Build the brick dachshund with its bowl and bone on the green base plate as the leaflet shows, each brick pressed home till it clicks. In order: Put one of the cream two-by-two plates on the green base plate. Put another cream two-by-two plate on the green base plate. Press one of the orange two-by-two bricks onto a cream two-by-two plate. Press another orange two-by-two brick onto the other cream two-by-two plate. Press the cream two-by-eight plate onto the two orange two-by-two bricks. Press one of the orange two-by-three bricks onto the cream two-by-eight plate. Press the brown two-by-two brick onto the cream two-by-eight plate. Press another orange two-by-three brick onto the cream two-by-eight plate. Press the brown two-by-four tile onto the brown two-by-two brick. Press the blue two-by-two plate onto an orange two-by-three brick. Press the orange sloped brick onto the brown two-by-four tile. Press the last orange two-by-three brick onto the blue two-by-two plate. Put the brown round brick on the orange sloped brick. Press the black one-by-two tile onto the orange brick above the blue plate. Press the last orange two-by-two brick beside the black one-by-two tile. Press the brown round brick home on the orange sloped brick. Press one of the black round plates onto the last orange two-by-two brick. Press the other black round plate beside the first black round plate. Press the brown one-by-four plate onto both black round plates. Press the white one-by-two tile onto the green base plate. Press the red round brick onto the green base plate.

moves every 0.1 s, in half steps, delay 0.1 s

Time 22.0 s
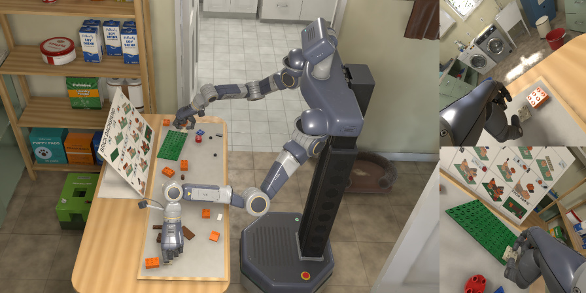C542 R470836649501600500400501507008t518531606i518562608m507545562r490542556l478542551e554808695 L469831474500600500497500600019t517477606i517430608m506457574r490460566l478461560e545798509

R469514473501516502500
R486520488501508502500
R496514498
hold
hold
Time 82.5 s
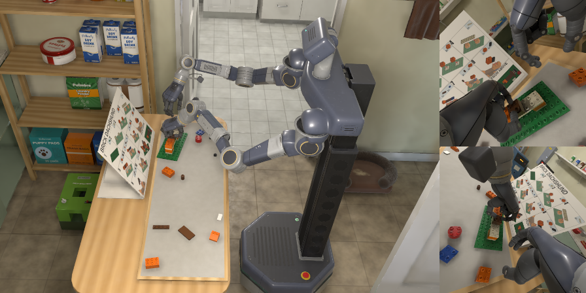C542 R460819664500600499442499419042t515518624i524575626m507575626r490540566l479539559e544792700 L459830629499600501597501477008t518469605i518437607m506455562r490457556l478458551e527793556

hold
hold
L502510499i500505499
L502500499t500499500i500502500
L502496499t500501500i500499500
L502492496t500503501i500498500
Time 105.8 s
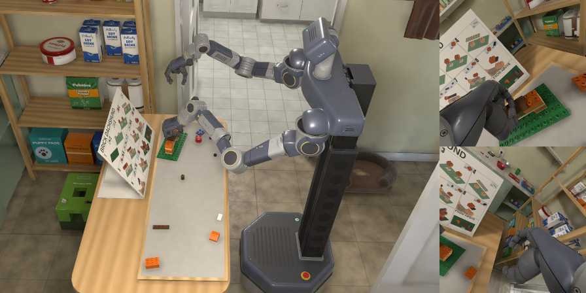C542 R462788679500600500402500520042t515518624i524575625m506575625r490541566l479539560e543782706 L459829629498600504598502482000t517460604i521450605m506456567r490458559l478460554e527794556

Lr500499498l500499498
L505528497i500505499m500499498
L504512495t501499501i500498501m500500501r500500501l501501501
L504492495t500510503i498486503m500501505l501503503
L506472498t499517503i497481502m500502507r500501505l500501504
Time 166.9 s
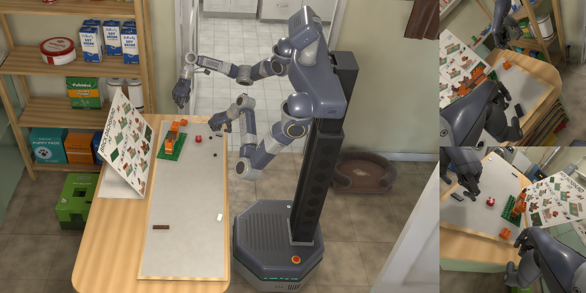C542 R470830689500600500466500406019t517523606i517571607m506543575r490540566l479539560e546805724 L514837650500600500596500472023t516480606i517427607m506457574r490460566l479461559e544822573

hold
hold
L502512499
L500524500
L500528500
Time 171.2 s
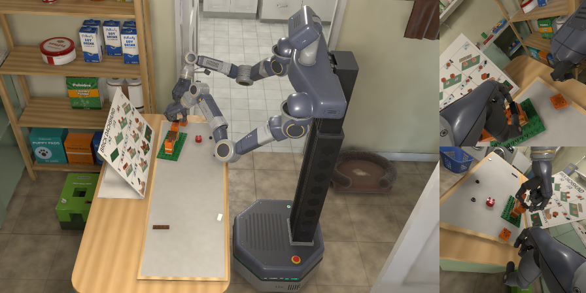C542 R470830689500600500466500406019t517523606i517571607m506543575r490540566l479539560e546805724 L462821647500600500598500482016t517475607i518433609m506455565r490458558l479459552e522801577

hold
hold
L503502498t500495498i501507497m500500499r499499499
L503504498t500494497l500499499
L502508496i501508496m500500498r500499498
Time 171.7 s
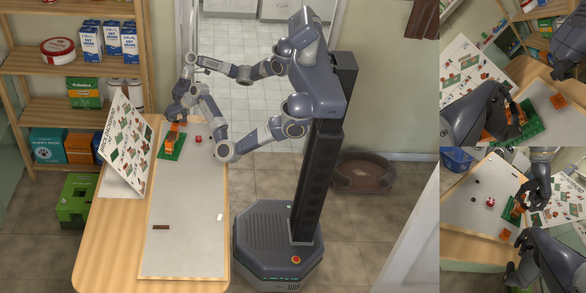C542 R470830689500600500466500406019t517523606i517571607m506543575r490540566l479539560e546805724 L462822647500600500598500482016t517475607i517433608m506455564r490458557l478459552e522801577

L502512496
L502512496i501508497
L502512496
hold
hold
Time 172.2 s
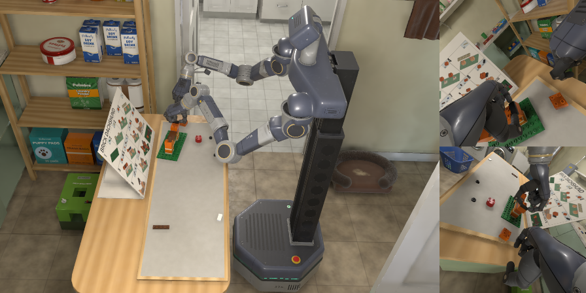C542 R470830689500600500466500406019t517523606i517571607m506543575r490540566l479539560e546805724 L462823647499600500598501482016t517475606i517433608m507455563r490457556l478458551e523802577

R500502483 L502504496t500497499i501504499
R500506466 L502498496t500500501i500501500
R501510448 L502496496t500502500i500499500
R501512438 L502494496t499504501i499497500
R503512437 L508478494500502500500t499505500i499495500
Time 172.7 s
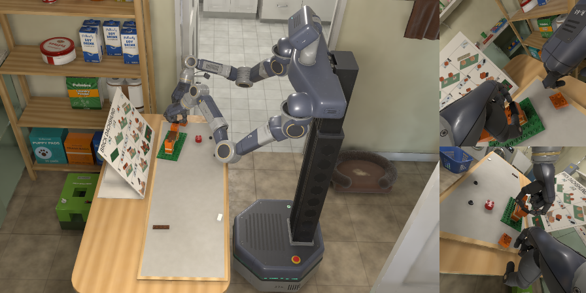C542 R469832681500600500466500406019t517523606i517571607m506543575r490540566l479539560e546806722 L462823646500600500598500482017t517476607i517432608m507455563r490457556l478458551e523802577

R503512444 L518464490500508500500i499495500m500501505r500502503l500500502
R502512457 L541474479501520502500t500501499m500501506r500502506l501502505
R502512467 L566494466500530500500m500500506r500502506l500501503
R502506482 L574504459500534500500m500500506r500500502l500502505
L569506462500536500500m500500505r500500502e536532446
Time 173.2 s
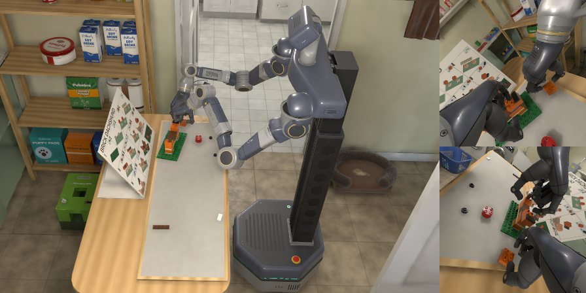C542 R469836669500600500466500406019t517523606i517571607m506543575r490540566l479539560e544809717 L472818641500600500594500466023t517480606i516427608m507456569r490460562l478460555e525805571

L565508467500538500500r500500502l501501503
L562508469499538498500m500500502
R502500499 L559510469499536498500r500500502l501500501
L556516468499536498500r500500502l500500501
L553530471499536498500
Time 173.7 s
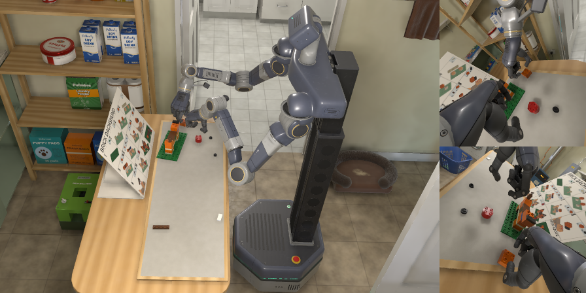C542 R469836669500600500466500406019t517523606i517571607m506543575r490540566l479539560e544809716 L489821632499600500577500436023t517480606i516427608m506457574r490460565l479461559e536814559

L549542473500536500500
L549550476500534500500
L546552478500530500500
L536546482500522500500e556524490
L525534487500514500500e541516496
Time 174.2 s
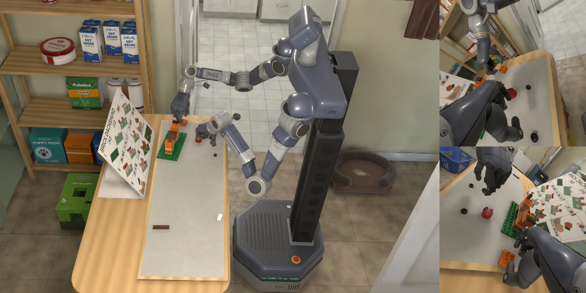C542 R469836669500600500466500406019t517523606i517571607m506543575r490540566l479539560e544809716 L501833626499600500554500416023t517480606i516427608m506457574r490460566l479461560e554823553

L513518491
L505506497
hold
hold
R501506502503502501500
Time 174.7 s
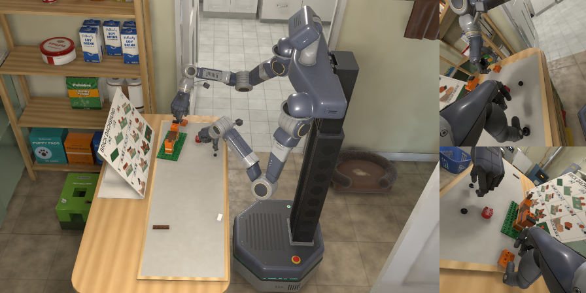C542 R469836669500600500466500406019t517523606i517571607m506543575r490540566l479539560e544809716 L504837624499600500550500413023t517480606i516427608m506457574r490460566l479461560e560826553

R501512504
R501516504
R499516503
R501512502e502498503
R502506499
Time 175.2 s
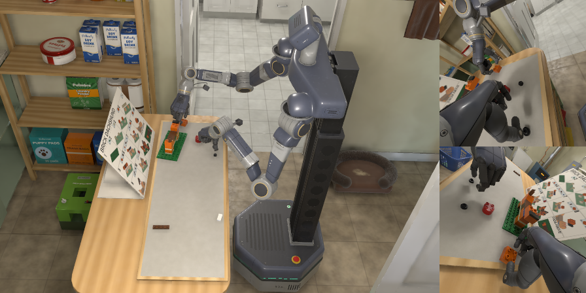C542 R469839670500600501465501406019t517523606i517571607m506543575r490540566l479539560e545810716 L504837624499600500550500413023t517480606i516427608m506457574r490460566l479461560e560826553

hold
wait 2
Rt501505500i501496500
hold
Ri500496500
Ri500496500
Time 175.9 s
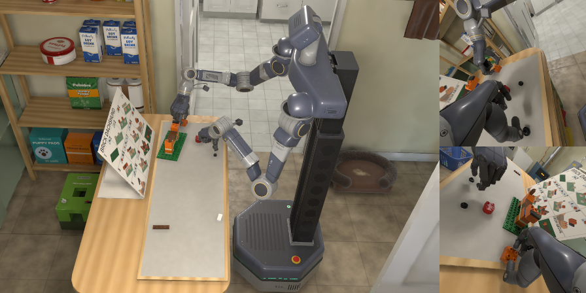C542 R469840670500600501465501406014t517527606i518568607m506543575r490540566l479539560e545810716 L504837624499600500550500413023t517480606i516427608m506457574r490460566l479461560e560826553

Rt500501500i500496500
Rt500502500i500496500
Rt500499500i500499500m500500499
Rt500502499i501497499m500500497r500500498l500501498
Rt500503498i501497498r500500497l500500497
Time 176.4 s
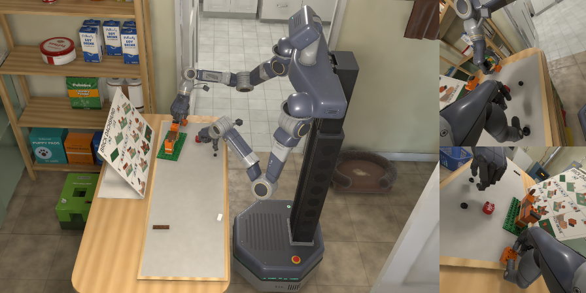C542 R469840670500600501465501406011t517528607i518564608m506543574r490540566l479539560e545810716 L504837624499600500550500413023t517480606i516427608m506457574r490460566l479461560e560826553

Rm500500497r500500497
R502486499t500504499i500496499m500500497r500500497l501500497
R502462499m500500497r500500497
R500436490500498500500m500500497r500500497l501501498
R496416473500494500500m500500497r500500497l500500498
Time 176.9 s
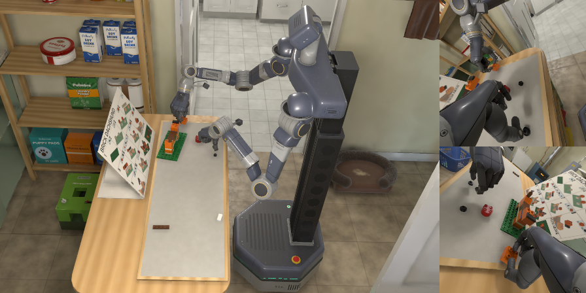C542 R469835670500600501465501406008t517530606i518562607m506543569r490540561l479539555e544809717 L504837624499600500550500413023t517480606i516427608m506457574r490460566l479461560e560826553

R490406458500490500500i501495498m500500497l500500498
R487408446500488500500m500500497r500501497l500500498
R484430431500488500500e440448476
R480464412500486500500m500501498l500501499e444458461
R479488410500488500500m500501498r499501499e454470452
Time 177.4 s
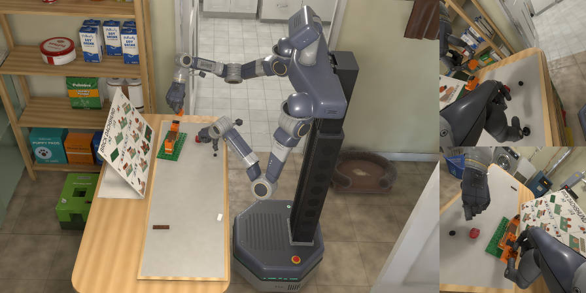C542 R465814655500600501475501403008t517531606i518562607m506544565r491541557l479540552e530797714 L504837624499600500550500413023t517480606i516427608m506457574r490460566l479461560e560826553

R481500420500492500500e464480452
R487510443498494501500m500501499r499501499l500501499e478490464
R495522472
R499522491
hold
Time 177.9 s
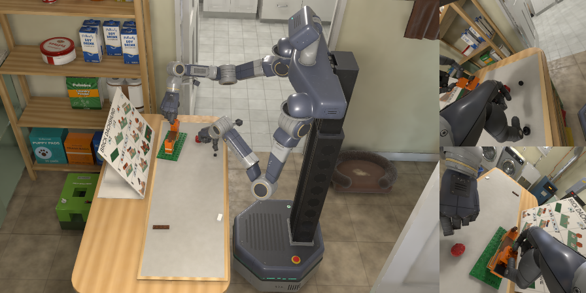C542 R461816640500600501481501402008t517531606i518562607m506545563r490542556l478541551e522792704 L503837624499600500550500413023t517480606i516427608m506457574r490460566l479461560e560826553

hold
hold
hold
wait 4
R503500508500498500500
R502500510
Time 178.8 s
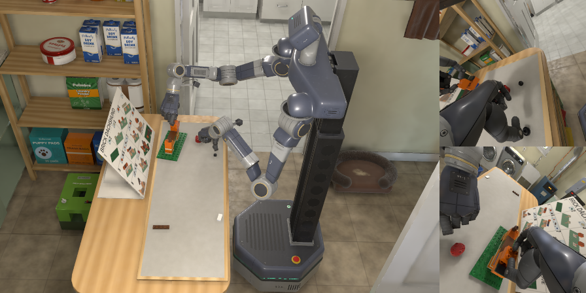C542 R461817640500600500481500402008t517531606i518562607m506545562r490542556l478541551e523793704 L504837624499600500550500413023t517480606i516427608m506457574r490460566l479461560e560826553

R501502509500498500500
hold
R504502502
R503504501
hold
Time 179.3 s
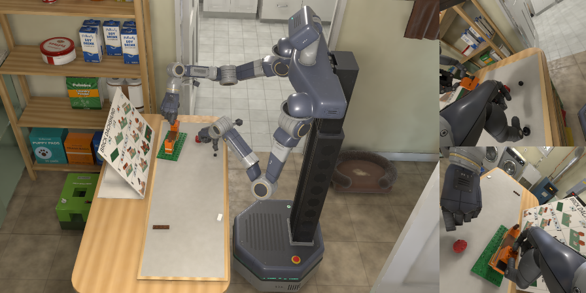C542 R461818641500600500483500402008t517531606i518562607m506545562r490542556l478541551e523793705 L504837624499600500550500413023t517480606i516427608m506457574r490460566l479461560e560826553

hold
R503504501
R503508501
R503514501
R503520501
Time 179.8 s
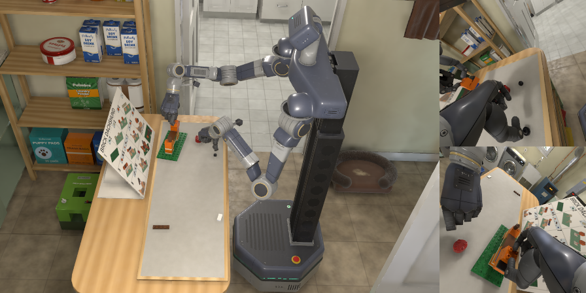C542 R461818641500600500483500402008t517531606i518563607m506545562r490542556l478541551e524794705 L504837624499600500550500413023t517480606i516427608m506457574r490460566l479461560e560826553

R501522502 L502500499
R501522502
R503522501
hold
hold
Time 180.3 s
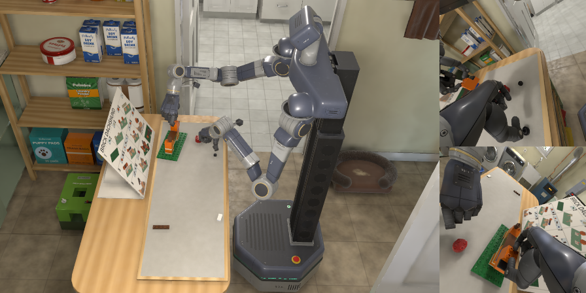C542 R461820642499600499482499402008t517531605i518563606m506545562r490542556l478541551e524795705 L504837624499600500550500413023t517480606i516427608m506457574r490460566l479461560e560826553

R503510501t500501500i500497500
R503500501t500500501i500499500
R503498501t500498500i500501500
R503496501t500497500i500503500
R503486501t500495500i500505500
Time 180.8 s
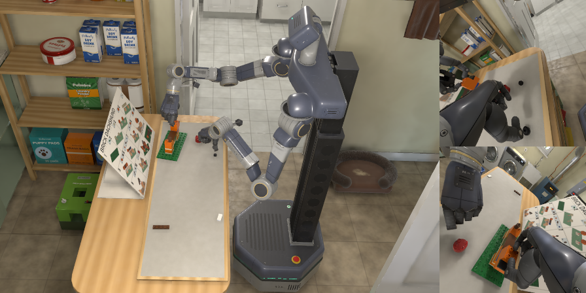C542 R461819642500600500483500402010t517530606i518563606m506545562r490542556l478541551e524794704 L503837624499600500550500413023t517480606i516427608m506457574r490460566l479461560e560826553

R503476498i499504500m500499502r500499502l500499501
R503476491t499497500m500498506r500499504l500499503
R501482484i499502501m500498507
R499492488m500499507r500499506l501499505
Rt500499501m500500505
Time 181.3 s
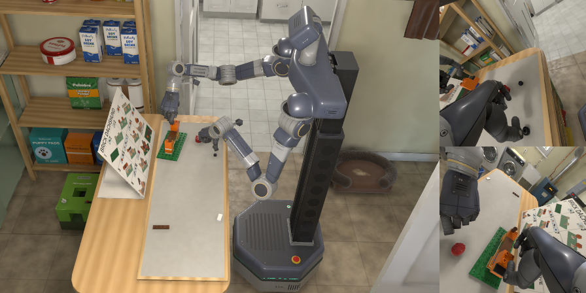C542 R461815640500600500483500402016t517525606i517569607m506543569r490541560l478540554e522792704 L504837624499600500550500413023t517480606i516427608m506457574r490460566l479461560e560826553

R503498501m500501504r500500504l500500503
Rr500500502l500500502
R502498496t501504500i501496500r500500502l501500502 L503498505t500496500i500504500
R500498478t501505500i501495500 L502498523t501495500i501505500
R495494455 L502498545i501505500
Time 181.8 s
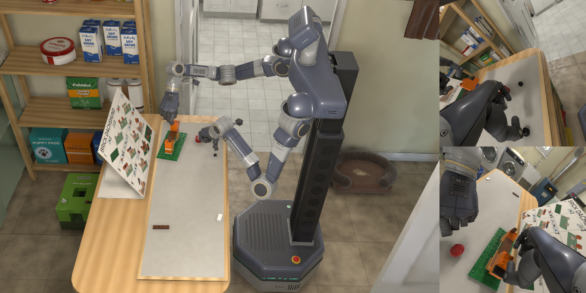C542 R460815639500600500482500402015t517526607i517567607m506544574r490540566l479539559e522792703 L504837625499600500550500414020t517478606i517429608m506457574r490460566l479461560e560826553

R492494432500502500500i500495500 L501496565t500497500i500504500
R490494419t500502500e477476453 L503496574i500502500
R492496422500502500500t500502500i500495501 L502500567502500499500t500498500
R494500436t500503500i501495500 L504502551t500501499i500502499
R498510458t500503500i501495500 L504502527500500500500t500498499i501505498m500500498r500500498l500500498
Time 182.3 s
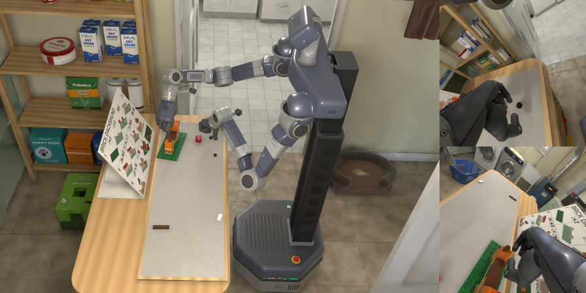C542 R458814620501600501481501402006t517531607i518560608m506544574r490540566l479539559e517787692 L504837642500600500550500413013t517473606i517433608m507457574r490460566l479461560e548822558

R500518478t500504500i501495500 Lt500499500i500499500m499500500r500500501l501500500
Ri500495500 Li499498501m500500501l500500501
R502504499t500503500i500495500 Li499498501m500500501l500500501
R503500501t500503500
Rt500503500
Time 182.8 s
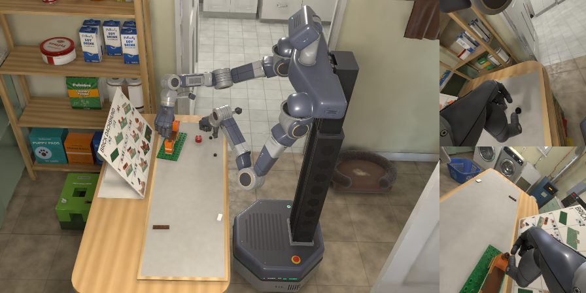C542 R457817616500600500481501402000t517536607i519553608m506544574r490540566l479539559e516787688 L504837644500600500550500413012t517472606i517433608m506457574r490460566l479461560e546821560

Rt500504499
R503506501t500505499
R503512501t500505500
R502514499498502501500t500500499i500498499
R502512499t501501498i501496498m500500498r500500498l500500499
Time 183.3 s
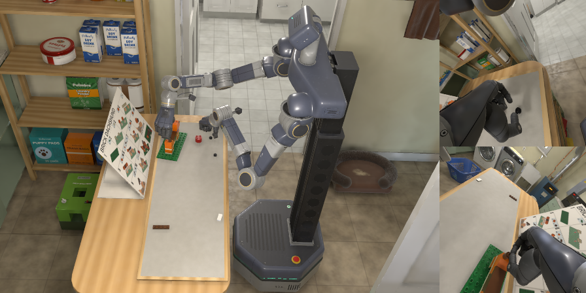C542 R457819616500600500481500402000t517541607i519552609m506544574r490540566l479539559e516788688 L504837644500600500550500413012t517472606i517434608m506457574r490460566l479461560e546821560

R503512501500500500500m500500497r500500497l500500497
R501514502m500500497r500500497
R502518503m500500497r500500497l500500498
R502520503t500505499i500496499r500501498
Rt501508497i501494497m500500497r500501497l501501498
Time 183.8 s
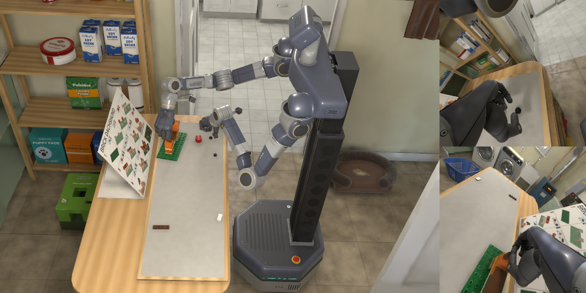C542 R457820615500600499481499402000t518539605i520550606m507544570r490540562l478540556e517789688 L504837644500600500550500413012t517472606i517434608m506457574r490460566l479461560e546821560

Ri501494498m500500497l501501498
Rm500500497r500501497l501501498
Rm500500497l500500498
R502516503m500500497r500501497l500500498 L500502500
R502504503l500501498 L498512501
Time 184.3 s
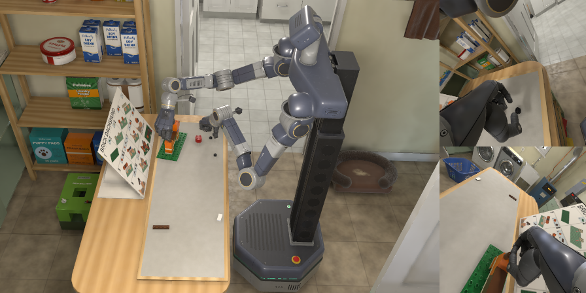C542 R457820615500600499481499402000t518540605i520550606m507544565r490542558l479541553e517790688 L504837644500600500550500413012t517472606i517434608m506457574r490460566l479461560e546821560

R502492503m500501498 L497522502
R502480503t501507497r500501499l500501499 L498526501
R504472502 L501526502
R504468499 L503518501
R504470499 L503510501
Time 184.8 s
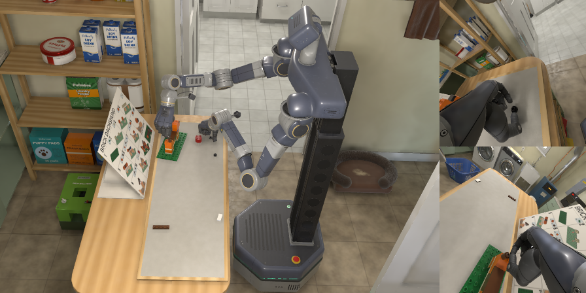C542 R457816616500600500481500402000t518540606i519550607m507545563r490543556l478542551e516788688 L503843645500600500550500413012t517472606i517434608m506457574r490460566l479461560e549823560

R504482499 L503506501
R502494499
hold
Rt500503499i500498499m500501499r499501498l500500499
R503498501t500501499i500499499m500500501r500500501l500499501
Rm500499503r500499503l501499502
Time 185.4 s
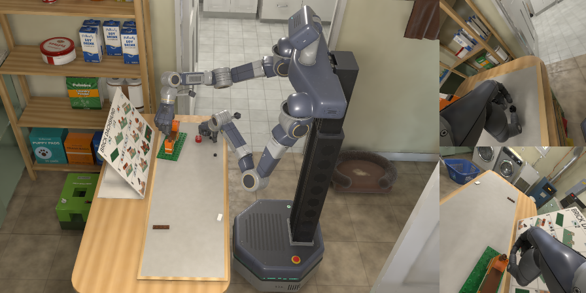C542 R457813616500600500481500402000t517540606i519550608m507546562r490543555l478542550e515786688 L503844645500600500550500413012t517472606i517434608m506457574r490460566l479461560e550824560

Rm500499504l501499503
Ri500499499m500499503r500499503 L503498501
Rm500500502l500499502
Rm500500502
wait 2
R517498517t500500499i500500499r500500501 L501500502t501495500i501505500
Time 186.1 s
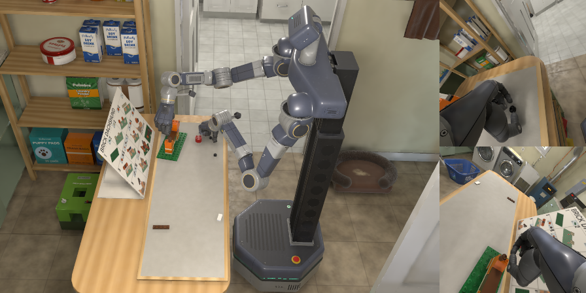C542 R457813616500600500481500402000t517539606i519551607m507544568r490542560l478540555e515786688 L503844645500600500550500413012t517472606i517434608m506457574r490460566l479461560e550823560

R536496538t500495501i499507501m500500502r500500502l501500502e516520545
R556496559t500489501i498513501m500499504l501499503e528532565 L503500501t500496500i500505500
R569496574500502500500t500488502i498514501m500499504r500500502l501498503 Li501505500
R576494581m499499503r500500502l500499502 Lt500499500i501505500
R577494583500502500500t500497500m499500503r500500502l500500502 Lt500498500i501505500
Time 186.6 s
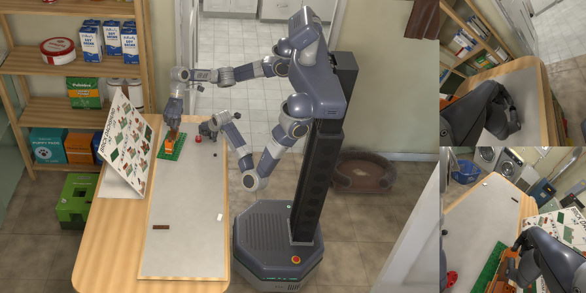C542 R468812627499600500480500402009t517530607i518563608m507543571r490542562l479539557e522793700 L503844645500600500550500413004t518467606i518440608m506457574r490460566l479461560e550824560

R578494584502502499500r500500502 Lt500501499i500501499
R578494584t500501499i500500499m500501501 Lt500498498i500503497m500500498r500500498l500500498
R577494583501502497500r500499501e565530552 Lm500500497r500500497l501500497
R577494583i500499500e569528547 Lt501496498i501504498m500500497
R578494584502502499500r500499501e571530539 Lm500500497r500500497l501499497
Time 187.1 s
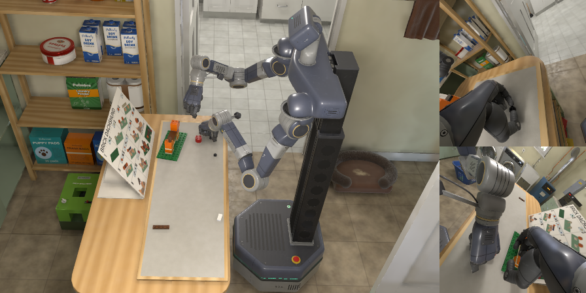C542 R488811650499600500478500403013t517527607i517567608m506543574r490541565l479539559e539804716 L503844645500600500550500413004t518468606i518441608m506457572r490460565l479461558e550824560

R578494584502502499500e575520545 Lm500500497r500500497
R577494583502502499500e584500561 Lm500500497r500500497l500500498
R577494583502502499500e592482570 L502496499i500505498m500500497r500500497l500500498
R578494584501502497500e602472570 L502480499
R577494583e609466563 L497460499t499497499m500500497r499499498l500499498
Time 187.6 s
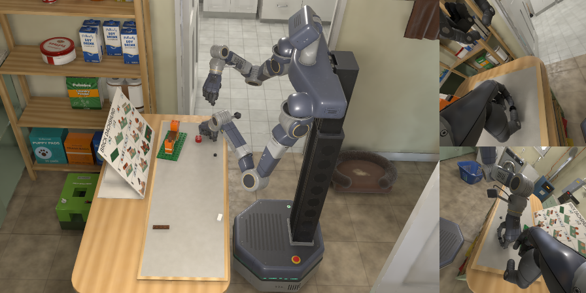C542 R509810673499600500475500403013t517528606i517567608m506544574r490540566l479539559e561807731 L503844645500600500550500413003t518467606i519441608m506456568r491460560l479460554e550823560

R569494574e605464549 L477446499500504500500
R559496564502502499500e594466534 L453438496500506500500
R545500551e574482515 L433440495500508500500t500497498m500499499r500499499
R534504535e550498499 L422448496500512500500
R520504518e524502496 L416450495502512499500
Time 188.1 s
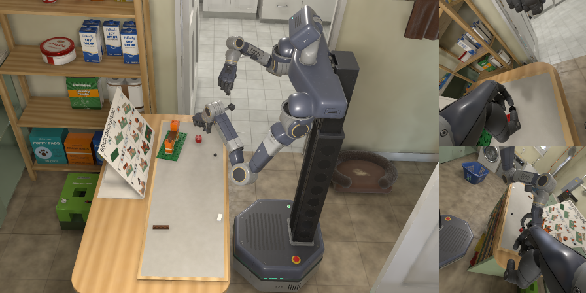C542 R526809692499600500473500404013t517528606i517567608m506544574r490540566l479539559e588800741 L494830645500600499546499411004t518467607i518441608m506456565r490459558l479459552e536815561

Re506500501 L417450497503512501500
L422454496501512502500
R502498499500500500500 L429458496501510502500
L439462496501508502500
L451472495501506502500
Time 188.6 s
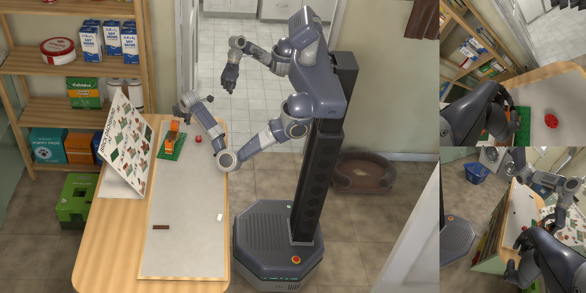C542 R528810694500600500474500404013t517528606i517567608m506544574r490540566l479539559e591801741 L472818644500600500536500407004t518467607i518441608m506456564r490458558l479459552e522800564

L468492496500504500500
L482510495
L494512499
hold
hold
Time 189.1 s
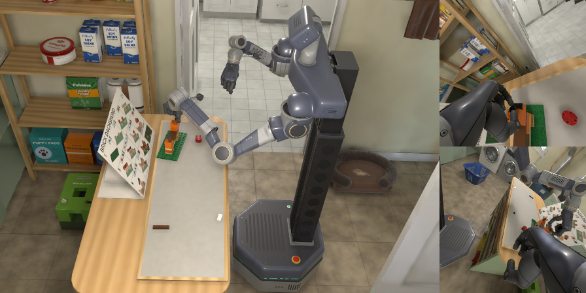C542 R528809694500600500474500404013t517528606i517567608m506544574r490540566l479539559e591801741 L463816644501600500533500406004t518467607i518441608m506456564r490458558l479459552e518795567

hold
hold
L502498496
R502498496
L502498496
hold
